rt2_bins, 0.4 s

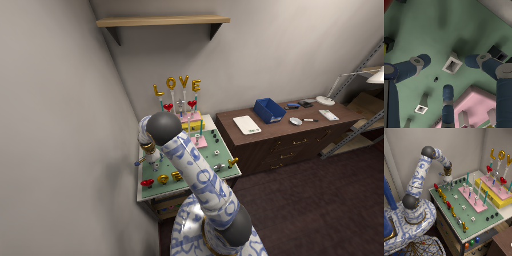R 472 253 78, 0 0 -100, 100 0 0, 55, tips 0 -36 147, 30 18 146, -31 18 147. Base. Head -14 45. Camera 19 131 813, 68 -17 -71, -24 -97 0

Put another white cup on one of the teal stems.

0 128 129 98 128 128 127 191 128 136 126 120 124 125 136 123 126 128 128 128 128 128
